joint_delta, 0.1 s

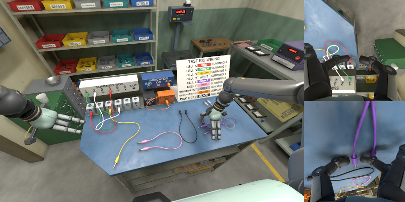R joints 92 60 -124 78 -60 29 -75, 472 -418 852, -17 33 -93, -98 -10 14, 22, tips 0 -20 126, 23 103 129, 0 20 130, -23 103 129. L joints 116 68 -115 120 -75 0 42, 490 340 1037, 21 -4 -98, 17 99 -1, 21, tips 0 20 129, 23 -101 131, 0 -19 131, -23 -102 129. Torso joints 788. Base. Camera 132 -14 1516, 68 -13 -72, -19 -98 0

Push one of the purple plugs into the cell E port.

R495496498495501504499503t500497503i500500500m500500500r500500500 L500498500499499501501501t500500500i500497497m500501500r500500500 B500500500
